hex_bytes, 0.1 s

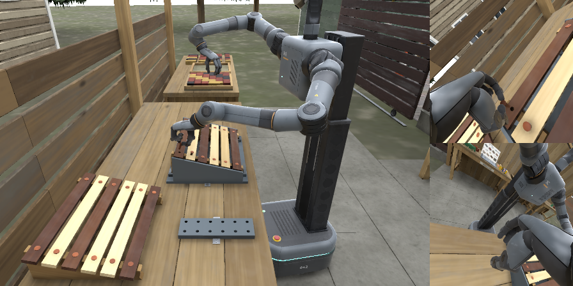R -15 411 1681, 0 100 -1, 87 -1 -49, 43, tips 17 17 124, 26 77 125, 6 76 125, -15 77 121. L -151 552 1035, -24 97 0, 90 23 -38, 2, tips 17 -32 108, 25 -56 108, 6 -45 67, -13 -42 60. Base. Camera 702, 0 47 88, 100 1 0

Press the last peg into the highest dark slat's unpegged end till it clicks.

8008008008008008008E180080080080080080080080080080080080080580C81F800800800FFF800800800800800800800800800800800800800800800
